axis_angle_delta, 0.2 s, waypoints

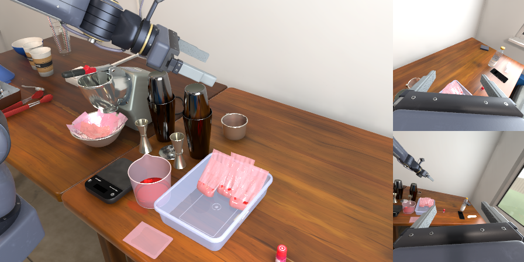R 399 -27 476, 31 95 -7, 87 -26 41, 110. L 288 588 374, 61 61 -51, 71 -71 1, 110. Camera 732 49 683, -55 62 -56, 77 64 -4

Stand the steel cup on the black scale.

right position: 0.0 0.0 0.0
left position: -0.2 3.6 -2.2; rotation: -0.28 0.25 0.93 9.7
